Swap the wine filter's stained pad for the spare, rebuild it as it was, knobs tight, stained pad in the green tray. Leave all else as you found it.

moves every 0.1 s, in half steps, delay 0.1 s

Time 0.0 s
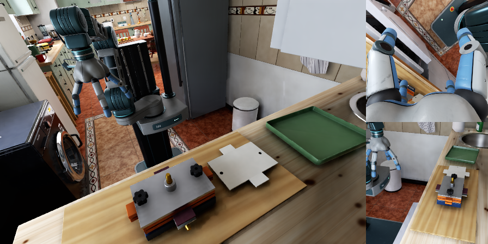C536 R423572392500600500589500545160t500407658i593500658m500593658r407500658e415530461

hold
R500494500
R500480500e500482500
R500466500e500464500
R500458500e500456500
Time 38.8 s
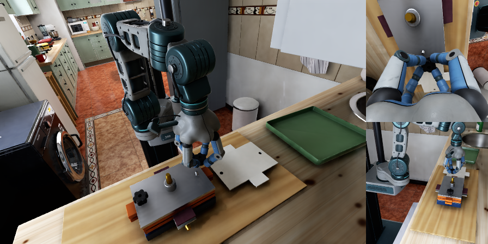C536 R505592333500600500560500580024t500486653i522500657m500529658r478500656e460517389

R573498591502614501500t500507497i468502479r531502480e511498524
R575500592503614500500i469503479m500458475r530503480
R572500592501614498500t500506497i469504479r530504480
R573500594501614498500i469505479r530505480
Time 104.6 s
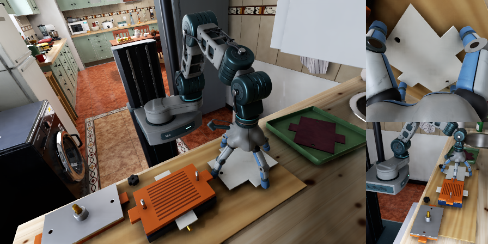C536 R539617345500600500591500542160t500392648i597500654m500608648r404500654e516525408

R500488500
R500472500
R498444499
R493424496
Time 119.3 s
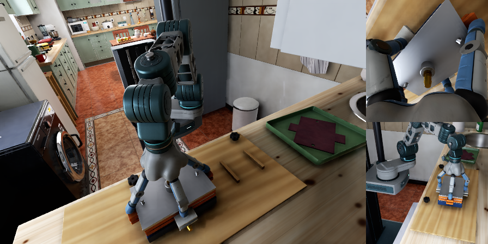C536 R483605318500600500545500411121t500431657i612500648m500571658r388500648e496526388

R500468503t500487500i506500495m500512500r494500495
R500444503t500489500m500510500
R504424508t500493500i506500495m500506500r494500495
R510422526t500499500i506500495m500501499r494500495
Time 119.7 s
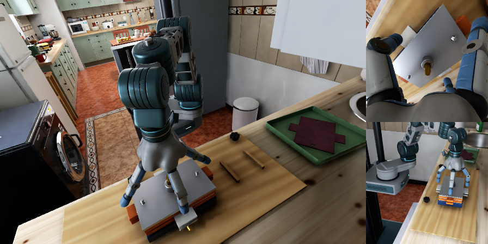C536 R483596319500600500545500411143t500419657i616500645m500581658r384500645e496525389

R517436545t500501500i506500495r494500495
R517462545i505500495r495500495
R512486533
R504500517i502500498r498500498
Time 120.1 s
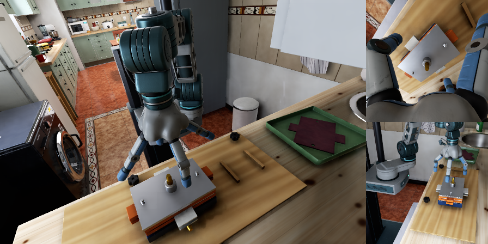C536 R486584327500600499545499411142t500420657i622500640m500581657r378500640e498521397

hold
hold
hold
hold
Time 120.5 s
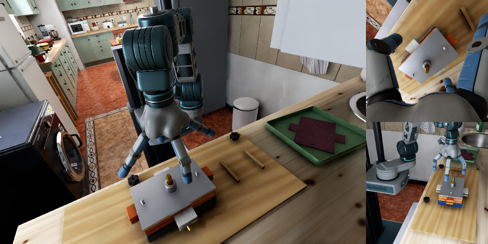C536 R487584328500600500545500411142t500420657i624500639m500581657r376500638e499520400

hold
Rt500498500i496500503m500502500r504500503
Rt500494501i487500510m500506501r513500510
Rt500490501i477500516m500510501r523500516
Rt500490500i474500515m500511500r526500515
Rr520500511
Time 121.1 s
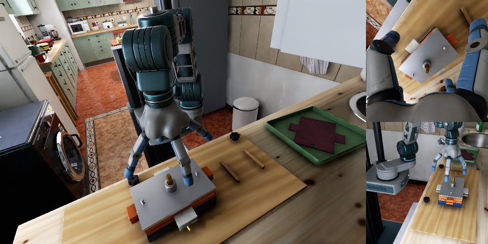C536 R487584328500600500545500411158t500411658i609500650m500588658r391500650e499520399

Rt500497499i489500505r511500505
hold
hold
R511500509500496500500t500506500i493500500m500493500r507500500
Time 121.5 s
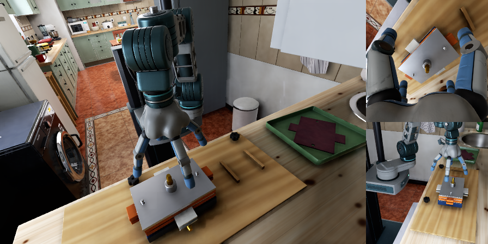C536 R487584328500600500545500411160t500407657i594500657m500594657r406500657e499520399

R522500518500490500500t500513500i487500500m500487500r513500500
R536500532500482500500t500512500i488500500m500488500r512500500
R544504541500476500500t500511500i488500500m500489500r511500500
R549504545500474500500t500512500i488500500m500489500r512500500
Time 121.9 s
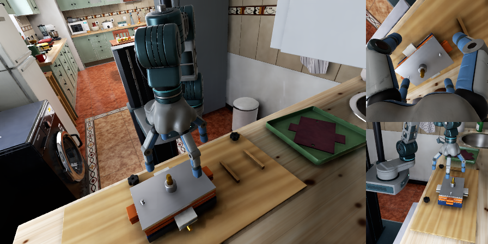C536 R492585333500600500553500415143t500419658i582500658m500582658r418500658e500519404

R553502546500474500500t500512500i488500500m500488500r512500500
R551502545500474500500t500511500i489500500m500489500r511500500
R550504546502474501500t500512500i489500500m500489500r511500500
R550504546502474501500t500512500i488500500m500489500r511500500
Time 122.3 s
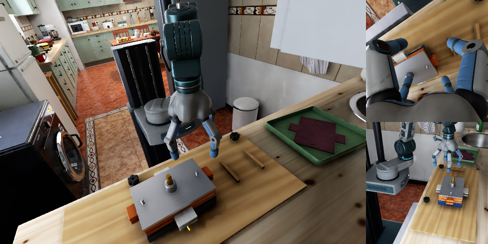C536 R503585343500600499569500427117t500433658i568500658m500569658r431500658e504518414

R551502545501472498500t500512500i488500500m500489500r511500500
R551502545501472498500t500512500i488500500m500488500r512500500
R551502545500474500500t500512500i488500500m500488500r512500500
R551504545500474500500t500512500i488500500m500488500r512500500
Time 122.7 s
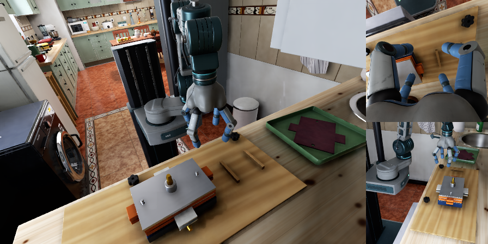C536 R514586353500600500582500443088t500449658i555500658m500556658r444500658e505517424

R550504546500474500500t500512500i488500500m500488500r512500500
R549502545501474498500t500513500i487500500m500488500r512500500
R551502545503474500500t500508500i487500500m500487500r513500500
R551504545502474501500t500506500i489500500m500488500r512500500
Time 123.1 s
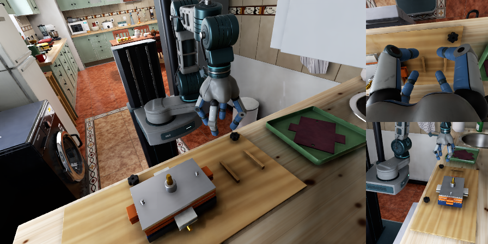C536 R524587363500600500592500460059t500464658i540500658m500542658r458500658e506516432

R551504545500474500500t500503500i494500500m500494500r506500500
R550504543500474500500i498500499m500498499r502500499
R545508542500474500500t500505499i494500498m500494498r506500498
R541520536501478498500t500501500i499500500m500498500r502500500
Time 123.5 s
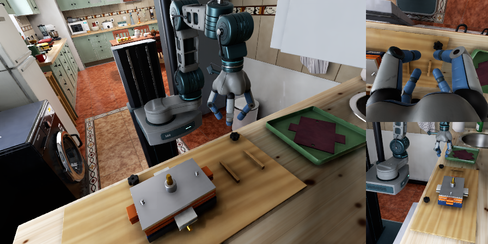C536 R535588373499600500598501479047t500468658i533500657m500534657r466500657e506516438

R531528528501484498500
R519534518500490500500t500498500e508506506
R512536510500492500500
R505536507
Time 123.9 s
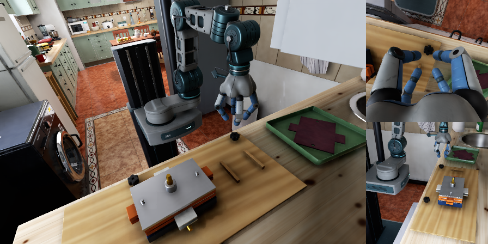C536 R541594378499600500599501489044t500469657i531500658m500532658r468500658e507516440

R501536498
R500536500
R500532503
R500532500
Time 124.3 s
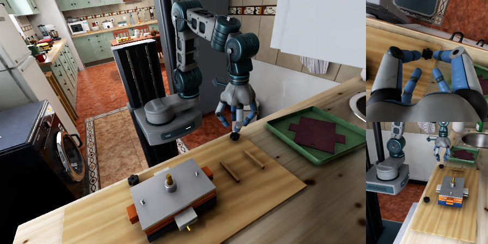C536 R542602379499600500600501491045t500469657i531500658m500532658r468500658e508517439

R498534499
R500530500
R500524500
R500514500
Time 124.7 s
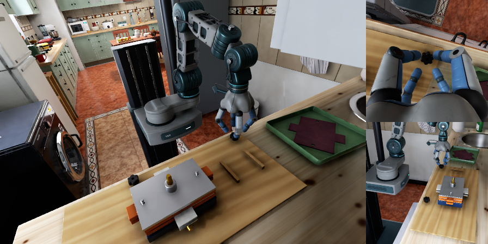C536 R542609379500600500600501491045t500469657i531500658m500532658r468500658e509517437

hold
hold
hold
R500510500
R500522500
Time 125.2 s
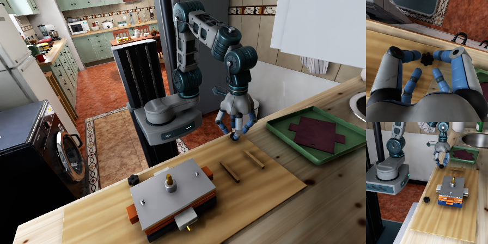C536 R542610379500600500600500491045t500469657i531500658m500532658r468500658e509517437

R500530500500502500500
R500526500
R498516499
hold
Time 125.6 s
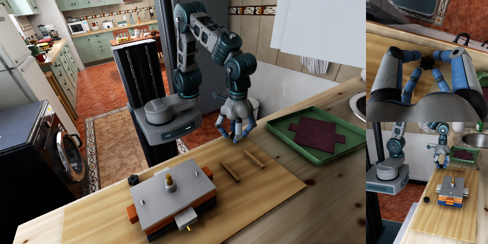C536 R542615379500600500599500490045t500469657i531500658m500532658r468500658e510518435

hold
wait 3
R501500498
hold
hold
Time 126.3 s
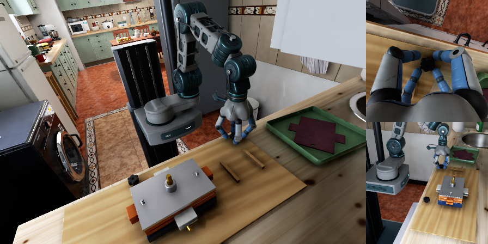C536 R542616379500600500599500490045t500469657i531500658m500532658r468500658e510518435

hold
Rt500505500i495500500m500495500r505500500
R500500500500498500500
Ri495500500m500494500r506500500
Rt500505500i495500500m500494500r506500500
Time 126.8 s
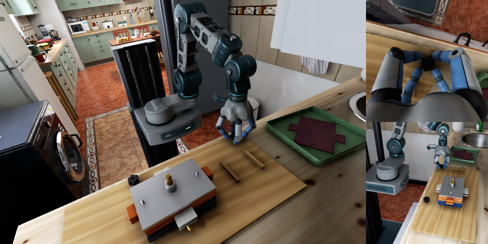C536 R542616379500600500600500490038t500472657i528500658m500529658r471500658e510518434

Rt500505500i495500500m500494500r505500500
R500496500t500499500i495500500m500500499r506500500
R500488500i499500500m500500499r506500500
R500474500t500507498i492500497m500490496r507500497
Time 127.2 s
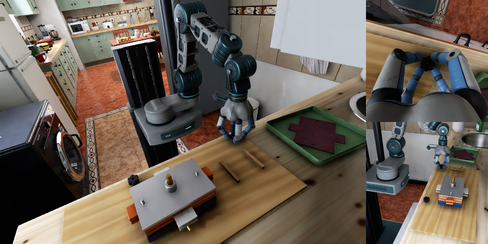C536 R542616379500600500600500491034t500474658i525500658m500527659r476500658e510518435

R500450500500494500500t500517493i478500489m500475489r521500489
R497428497500484500500t500525488i465500479m500464480r532500479
R489410486500462500500t500526486i463500475m500462476r535500476
R474404468500442500500i463500476r534500477
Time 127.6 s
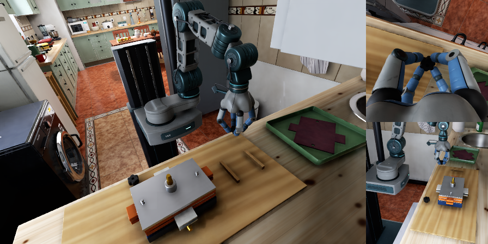C536 R542606378500600500600500496030t500476657i524500658m500525658r479500657e508517438

R451430439501434498500r533500478
R430466415503434500500
R421490401502438501500
R420498399500442500500
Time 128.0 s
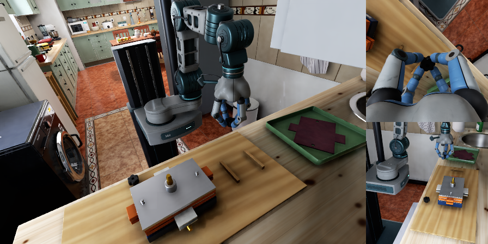C536 R532591367500600500592500540030t500476657i523500658m500525657r480500657e507516434

R419500400499442502500e500514418
R419500400499442502500
R421502407499444502500
R425504408497446500500
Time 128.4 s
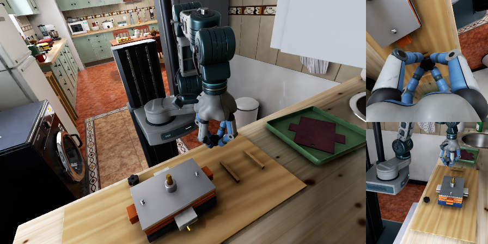C536 R516591345500600501566499575030t500476657i523500658m500525657r480500657e507519416

R437510422498452499500
R453516444500460500500
R476522470499474502500
R493524489497488500500
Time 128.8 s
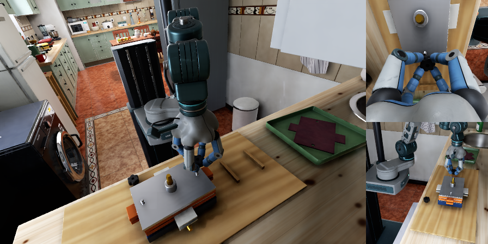C536 R502593328500600501536499593030t500476657i523500658m500525657r480500657e503522400

R500522500
R500518503
R500512500m500462476r532500479
hold
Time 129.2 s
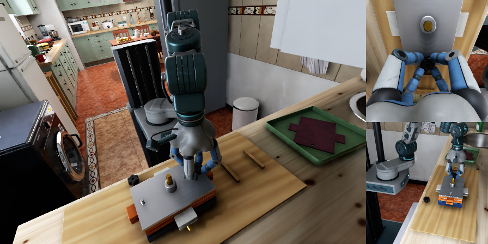C536 R502597327500600500530500595030t500476657i523500658m500525657r480500657e503522399

hold
R497502500500520500500
R497502500500544500500
R497502500501574498500
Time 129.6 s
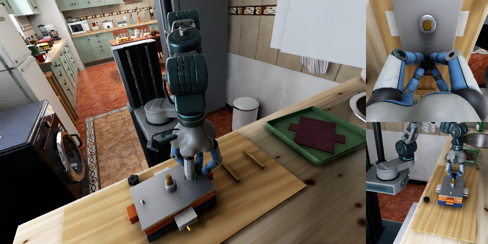C536 R502597327500600499535501594030t500476657i523500657m500525657r480500657e503522399

R497502500501600498500e500510497
R497502500501612498500
R499502502500616500500
R499502502500616500500
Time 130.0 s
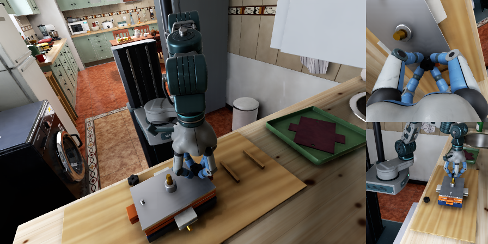C536 R502597327500600499585500553030t500476657i523500657m500525657r480500657e503523399

R499502502500614500500
R500502500501614498500
R500502500501614498500
R502502501500614500500
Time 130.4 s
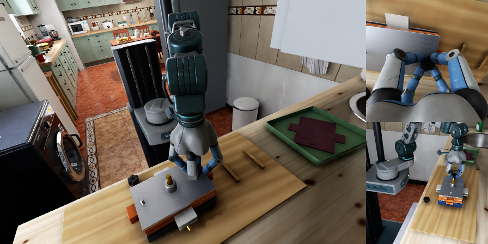C536 R501597327500600500596500471030t500476657i523500658m500525657r480500657e503523398

R502502501500614500500t500525486i464500477r531500480
R502502501498614499500
R503502500498612499500e500508503
R503502500500612500500
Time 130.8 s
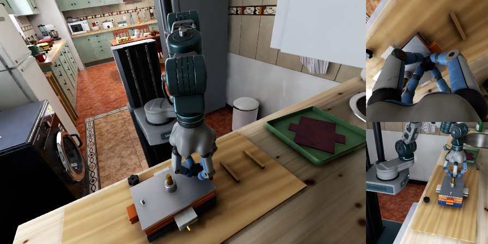C536 R501597327500600500542500409030t500476657i523500657m500525657r480500657e503523398

R501502498500614500500
R501502498500614500500
R503502497497612500500
R503502497499612502500
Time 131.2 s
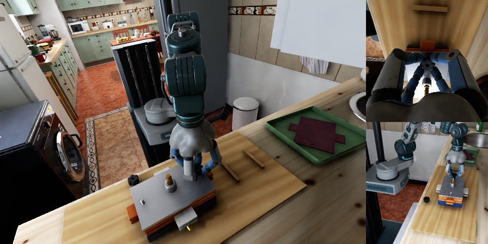C536 R501598328500600501461501408030t500476657i523500657m500525657r480500657e503523398

R503502497500614500500
R501502496500614500500
R501502496499612502500
R501502496499612502500e503508500
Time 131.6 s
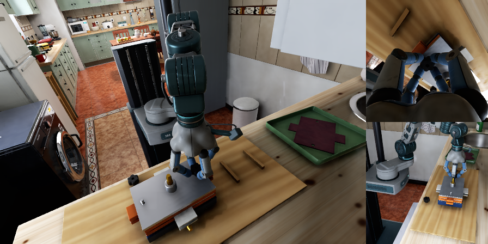C536 R501598328500600501406500467030t500476657i523500657m500525657r480500657e503523398

R501502496497614500500
R500502497497614500500
R498502496500614500500
R498498496500614500500
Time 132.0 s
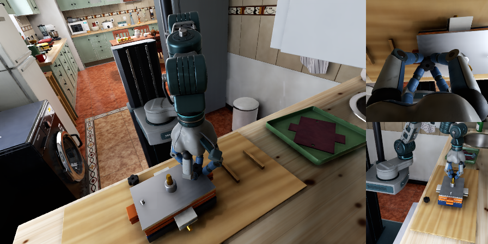C536 R502598328500600500412500547030t500476657i523500657m500525657r480500657e503524399

R498496496500606500500
R497494497500568500500i464501477m500461475r531501481
hold
hold
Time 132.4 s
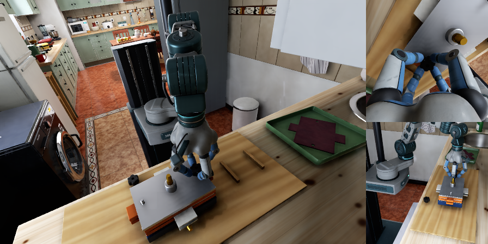C536 R502598327500600500463500593030t500476657i523500657m500525657r480500657e503523399

hold
R497498497t500513494i481501490m500479490r516501492
R497500497500496500500t500499500i501500500m500499500r501500500
R497500497500480500500t500498500i502500500m500502500r498500500
R497500497500460500500t500496500i504500500m500504500r496500500
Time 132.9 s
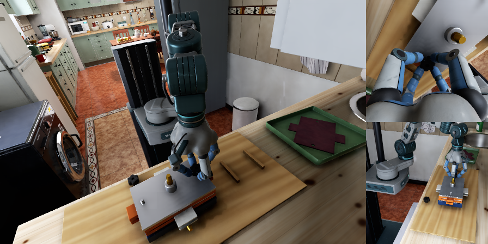C536 R502597327500600500462500593033t500474657i524500658m500526658r478500658e503523399

R497500497500428500500t500494500i507500499m500506499r491500499e500506500
R498500499500400500500t500494500i507500499m500505499r490500499
R499500502500388500500t500497500i504500500m500503499r491500499
R500500500500388500500m500501500r496500500
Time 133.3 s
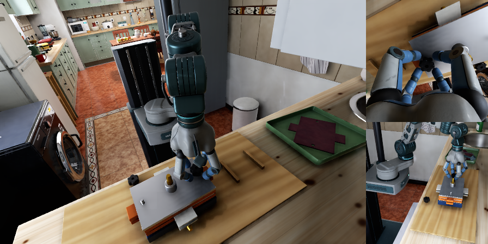C536 R501598327500600500418500557045t500468657i531500657m500532657r469500657e503524398

R500500500500388500500r500500501
R500500500500388500500
R500500500500386500500m500499500r502500500e502506501
R500500500500386500500
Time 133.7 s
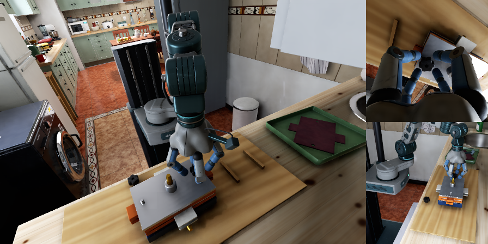C536 R501598327500600500403500477045t500468657i532500658m500532657r467500658e503523399

R502500501500388500500
R500500500500388500500
R500500500500388500500
R500498500500388500500
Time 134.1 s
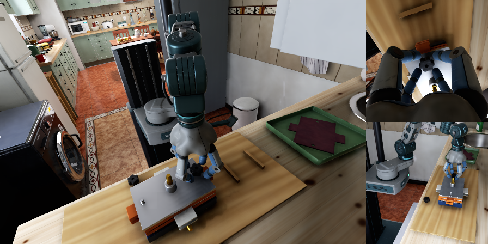C536 R501598327500600500452500412044t500468657i532500658m500531657r468500657e503523399

R500500500500388500500
R500500500502388501500
R500500500502386501500e503506497
R500500500500388500500
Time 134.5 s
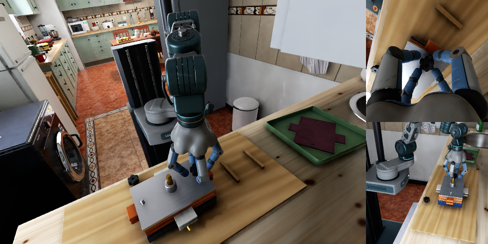C536 R502597327500600500533500406044t500468657i532500658m500531657r468500657e503523399

R500500500500388500500
R498500499500388500500
R500500500500388500500
R500500500500388500500
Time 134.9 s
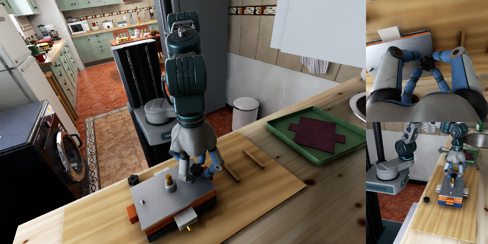C536 R501598327500600500592500461044t500468657i532500658m500531657r468500657e503523398

R500500500500386500500
R500500500500386500500e502504501
R500500500499388502500
R502498501499388502500
